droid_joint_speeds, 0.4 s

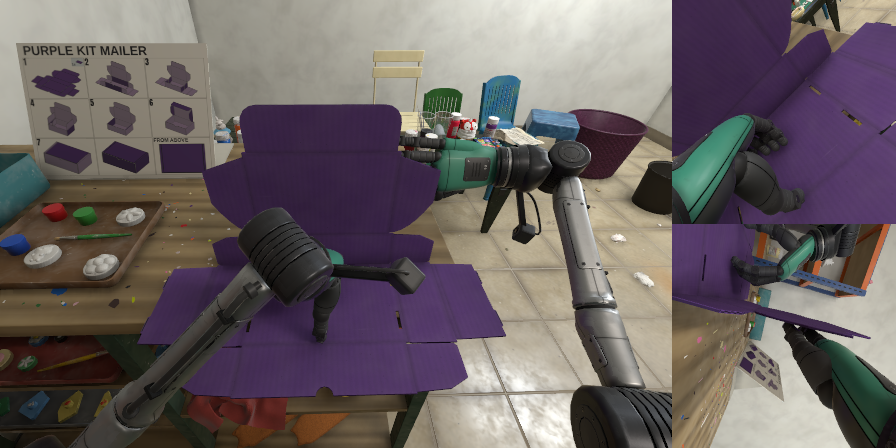R joints 54 14 3 75 91 -86 -130, 665 -136 930, 73 60 -33, -55 80 26, 30, tips 56 103 74, 27 144 97, 4 154 102, -18 145 97, -39 120 89. L joints 46 13 -45 121 14 -107 42, 465 1 820, -7 1 -100, -98 17 7, 60, tips 14 -9 124, 20 -84 125, 4 -84 125, -12 -85 122, -28 -87 109. Torso joints 156. Base. Head -2 26. Camera 198 -3 1205, 77 -3 -64, -3 -100 1

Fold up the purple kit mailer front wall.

[0.21, -0.07, -0.02, -0.61, -0.02, 0.08, 0.29, 0.68, 0.007, 0.000, -0.002, 0.000, 0.000, 0.000, 0.000, 0.000, 0.000, 0.000, 0.000, 0.000, 0.000, 0.000, 0.000, 0.00, 0.00, 0.00, 0.00, 0.00, 0.00, 0.00, 0.35, 0.000, 0.000, 0.000, 0.002, 0.001, -0.001, 0.000, 0.000, 0.000, 0.000, 0.000, 0.000, 0.000, 0.000, 0.000, 0.000, 0.000, 0.000, 0.000, 0.00, 0.00]
